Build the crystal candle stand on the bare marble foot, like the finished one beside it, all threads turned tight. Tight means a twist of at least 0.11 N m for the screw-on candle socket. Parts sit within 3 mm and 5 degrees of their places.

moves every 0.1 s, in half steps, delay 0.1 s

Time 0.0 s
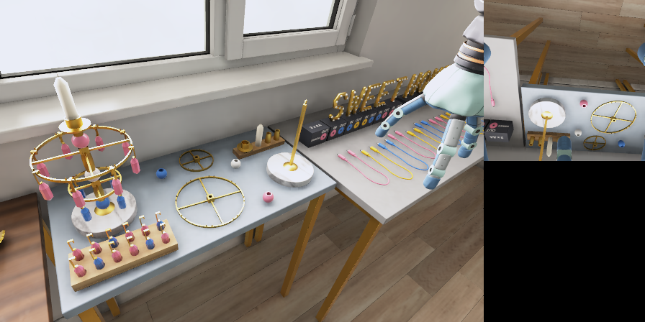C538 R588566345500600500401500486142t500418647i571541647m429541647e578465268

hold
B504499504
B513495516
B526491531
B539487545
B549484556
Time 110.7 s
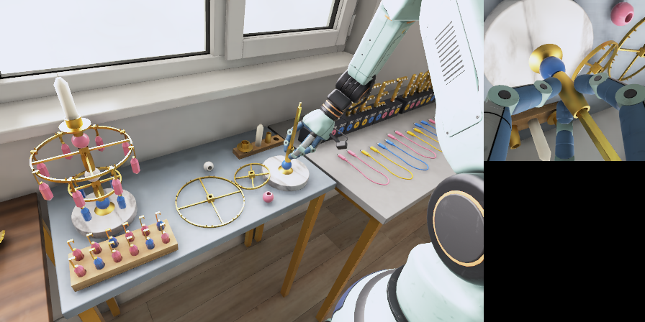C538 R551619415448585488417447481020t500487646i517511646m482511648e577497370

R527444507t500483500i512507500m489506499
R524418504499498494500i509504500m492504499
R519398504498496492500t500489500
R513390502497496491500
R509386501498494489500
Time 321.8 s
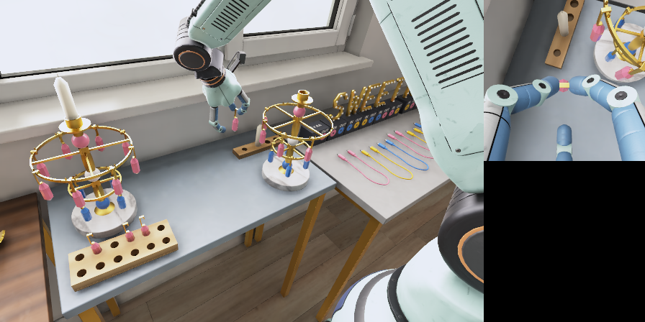C538 R509588421537579548538535414042t500486647i511507647m449530647e536487343

R575492593503534499500
R583494581497544501500
R591496565492552504500
R589500544491552506500
R574502527490546508500
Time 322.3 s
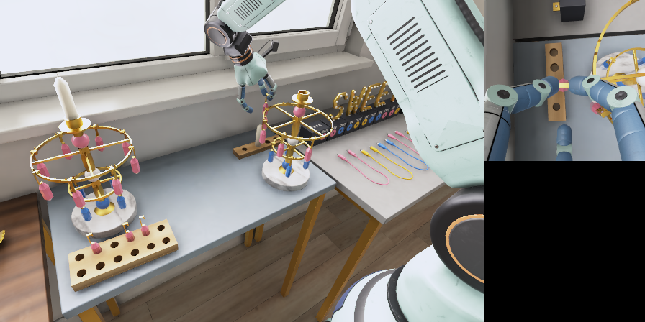C538 R532587441551582526498531405042t500486647i511507647m449530647e541497359

R551502514493534507500
R530502506495520504500
R514500500497510501500
R504500501
R502500501501502498500
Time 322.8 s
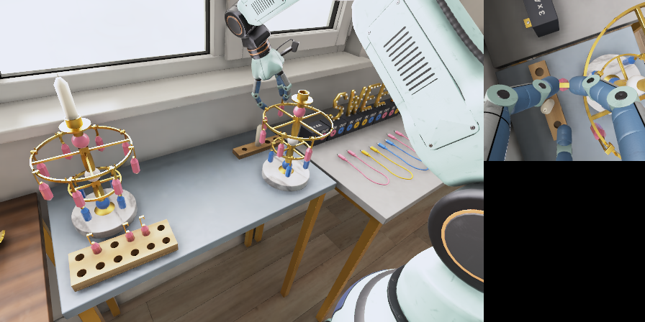C538 R540587442551585512479526406042t500486647i511507647m449530647e545501364

hold
R500500500500500500500
hold
R501500498
R500500493498498499500
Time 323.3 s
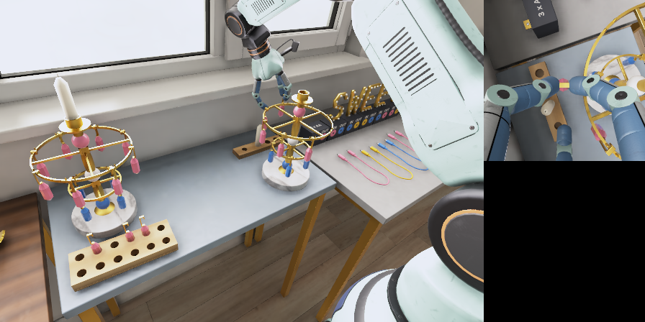C538 R540588442552585512479527406042t500486647i511507647m449530647e545501364

R500500486497498501500
R501500477496496499500
R503502475496496499500
R502508482496498499500
R501516491
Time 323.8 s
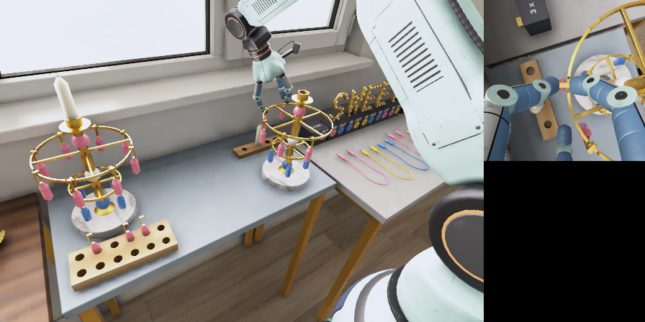C538 R541588437552585511482524405042t500486647i511507647m449530647e545498361

R501518498
R500516500
hold
R500502500
hold
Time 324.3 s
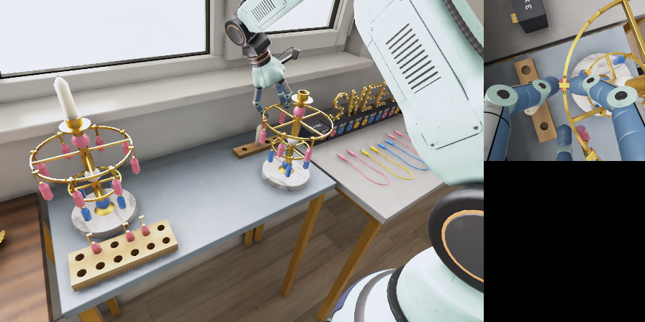C538 R541591437552585511482523404042t500486647i511507647m449530647e544499362

hold
Rt500497499i503501500
hold
Rt500497499i503502500
Rt500495500i503502500
Rt500497501
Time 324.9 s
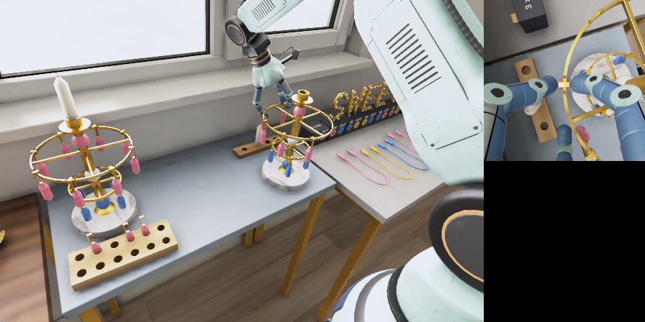C538 R541591437552585511482523404048t500481646i515509647m449530647e544499362

hold
hold
hold
hold
R500488500
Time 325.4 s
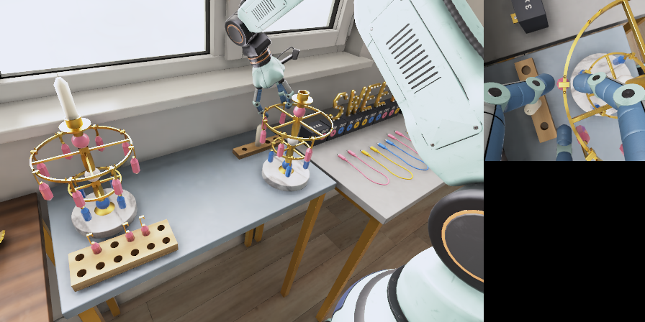C538 R541591437552585511482523404049t500480647i516509647m449530647e544499362

R497476498
R475468487494496501500
R446468473489492502500
R421476453486486503500
R411488436489478502500
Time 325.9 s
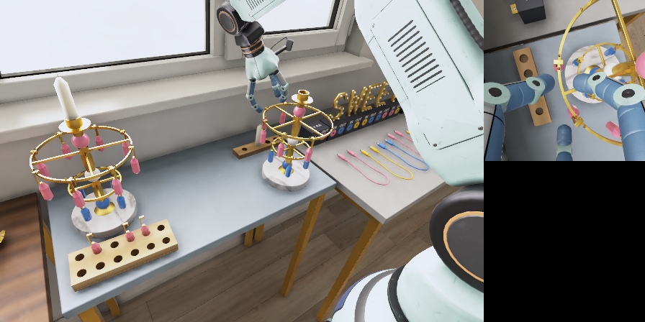C538 R530584431550586508487517402049t500480647i516509647m449530647e541497358

R412506420498466503500
R418522407505456503500
R423528403509454504500
R423532403509454504500
R423532403508452506500
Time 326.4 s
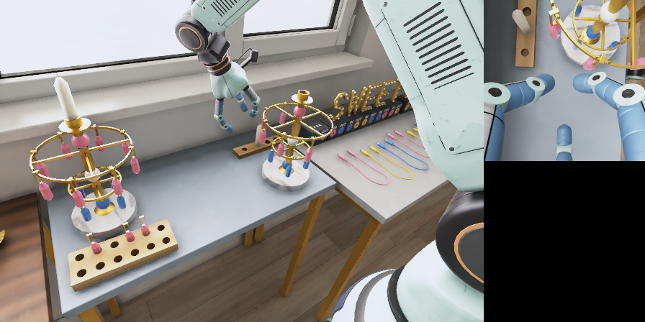C538 R508590407541586530525521405049t500480647i516509647m449530647e536486341

R425530405510452507500
R427530406509454508500
R427532406507454507500
R427532406506452509500
R427532406505452511500
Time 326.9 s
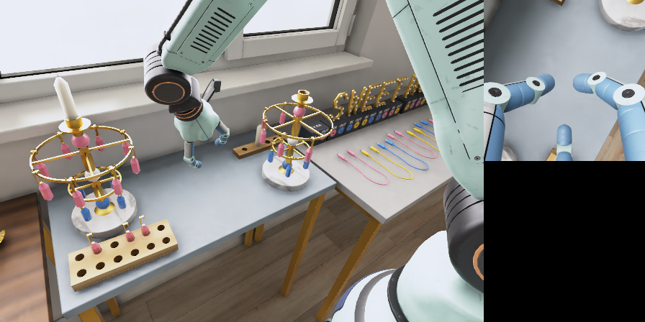C538 R487598382517584551562531428049t500480647i516509647m449530647e531482327

R427532406505452511500
R427532406505454511500
R428530407505454511500
R427530408504452512500
R429532410502452511500
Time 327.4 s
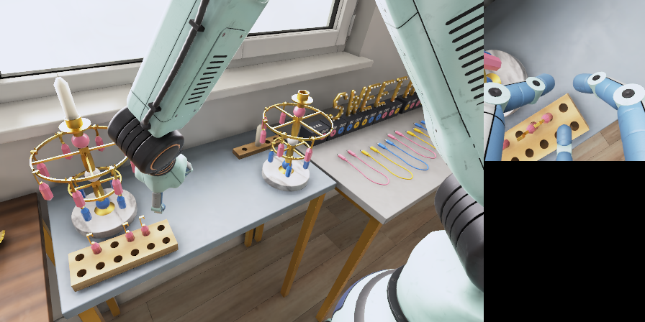C538 R466606356485582556583541463049t500480647i516509647m449530647e524483317

R428532411500452510500
R420532418501454506500
R415532429506458499500
R415528451511468488500
R423522474514478480500
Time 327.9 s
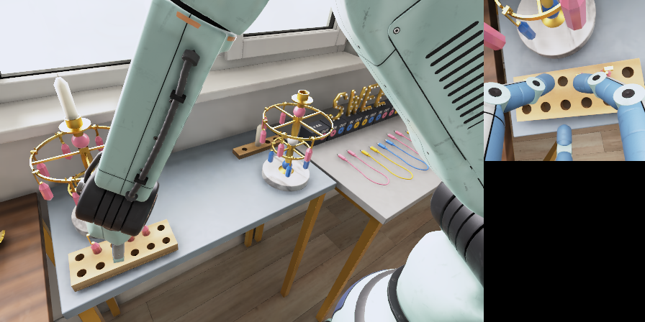C538 R444615336465580549591541499049t500480647i516509647m449530647e513492309

R444514490511486481500
R467508499509494487500
R486502500505498493500
R493500500
hold
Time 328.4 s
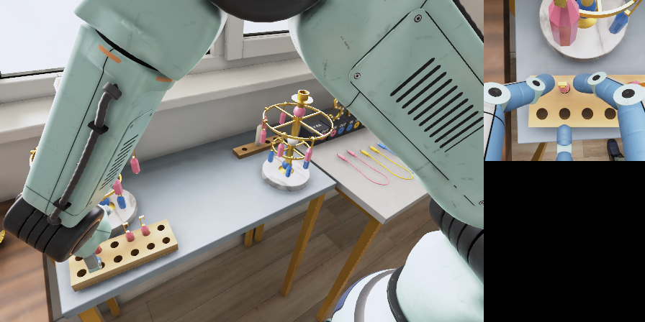C538 R436617334470580552595530507049t500480647i516509647m449530647e507498307

hold
hold
R499514502
R499526502501502498500
R499530502
R499526502
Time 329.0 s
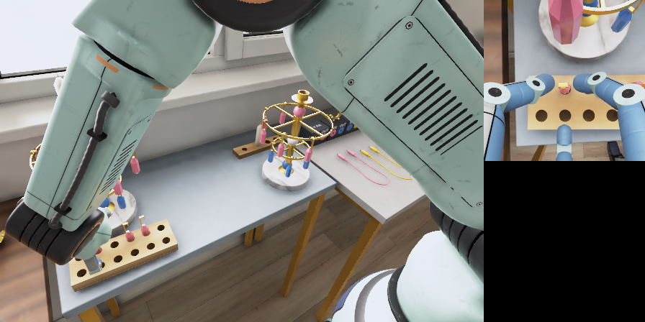C538 R435621334471580553595530507049t500480647i516509647m449530647e504502307

R500518500
R500506500
R500500500
hold
Rt500503501i497498500
hold
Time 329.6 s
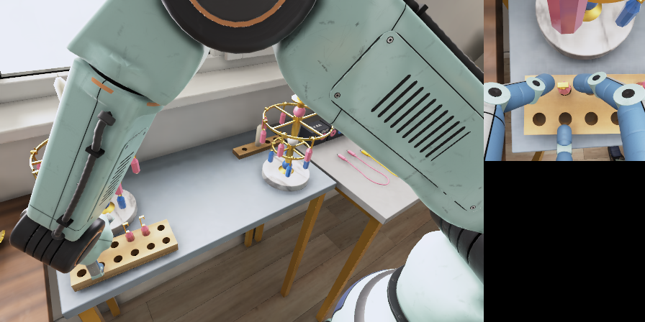C538 R435624335471580553595530507048t500481647i516509647m449530647e503503307

Rt500504500i497498499
Rt500504499i497499499
hold
hold
Ri499499500
